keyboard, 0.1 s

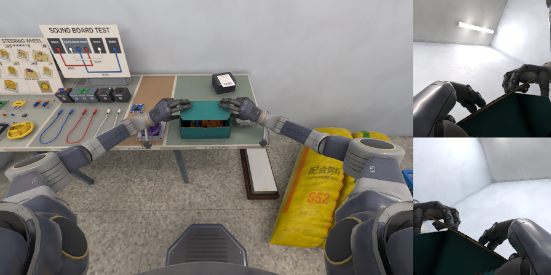R 85 474 490, -80 34 49, -47 -87 -16, 78, tips 14 1 125, 24 95 125, 6 95 125, -10 41 63, -21 40 58. L -96 475 485, 78 35 52, -48 86 15, 81, tips 15 1 124, 24 -94 125, 6 -95 125, -10 -40 66, -21 -39 60. Base. Head 0 54. Camera 631, 0 81 58, 100 0 0

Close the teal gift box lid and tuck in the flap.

R> x16 thumb 0 2 0 little -1 0 -1 L> a1 x2 middle 0 0 1
